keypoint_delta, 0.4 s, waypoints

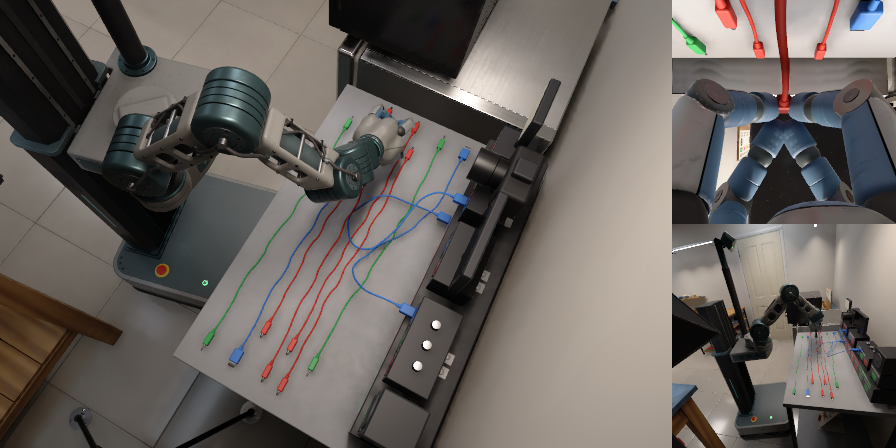R 145 933 618, 39 59 71, -42 -57 71, 7, tips 0 -17 156, 17 0 156, 0 9 152, -9 0 152. Base. Camera 1035, 2 93 38, 100 -2 0

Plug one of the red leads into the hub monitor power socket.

R464444452531497476544505468t500519489i470500480m500480486r520500486 B500500500
